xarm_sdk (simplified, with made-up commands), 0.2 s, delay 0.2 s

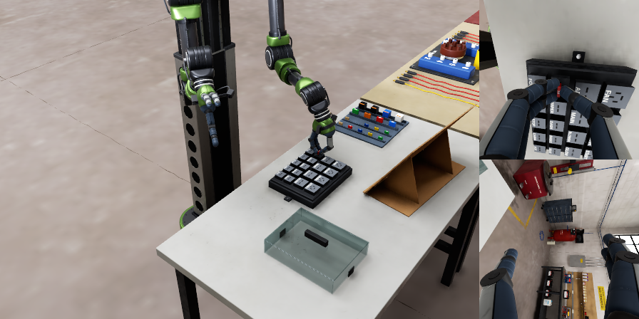R 503 -469 1259, 85 -49 -17, 15 -8 99, 126, tips 0 -75 146, 12 74 147, -12 74 147. L 487 49 897, -11 0 -99, 99 7 -11, 0, tips 0 9 145, 12 -8 146, -12 -8 146. Base. Camera 1425 -1189 1966, -61 54 -58, 68 73 -4
right.set_servo_cartesian([503.3, -469.1, 1258.5, 99.8, 0.1, 60.0])
right.set_gripper_position(850)
right.move_thumb(0.0, -74.9, 145.6)
right.move_index(11.5, 73.7, 146.7)
right.move_middle(-11.5, 73.7, 146.7)
left.set_servo_cartesian([486.5, 48.9, 897.2, -173.8, -0.2, 93.7])
left.set_gripper_position(0)
left.move_thumb(0.0, 8.6, 144.6)
left.move_index(11.5, -8.0, 146.2)
left.move_middle(-11.5, -8.0, 146.3)
base.move(0.0, 0.0, 0.0)

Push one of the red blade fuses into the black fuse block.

right.set_servo_cartesian([503.4, -468.9, 1258.4, 99.9, 0.2, 60.0])
right.move_thumb(0.0, -74.8, 145.6)
right.move_index(11.5, 73.6, 146.8)
right.move_middle(-11.5, 73.6, 146.8)
left.set_servo_cartesian([484.8, 50.1, 886.8, -173.7, -0.2, 93.7])
left.move_thumb(0.0, -3.0, 139.1)
left.move_index(11.5, 2.8, 141.5)
left.move_middle(-11.5, 1.7, 141.7)
